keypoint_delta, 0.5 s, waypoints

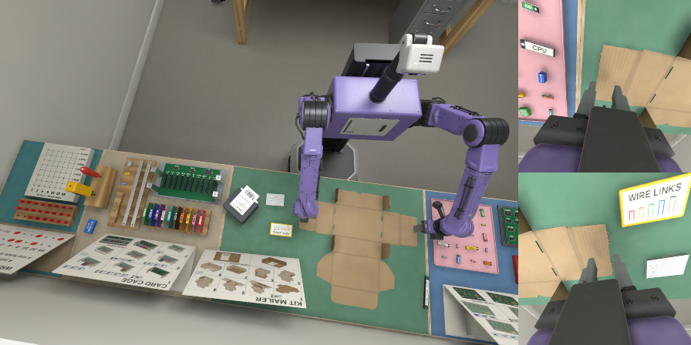R 176 1185 164, 8 100 0, -99 8 12, 32. L 681 1183 96, -6 100 1, -99 -6 13, 32. Base. Camera 1243, -2 96 29, 100 2 0

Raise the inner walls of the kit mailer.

R502521507498500500498499495 L504522498499499504498499496 B500500500
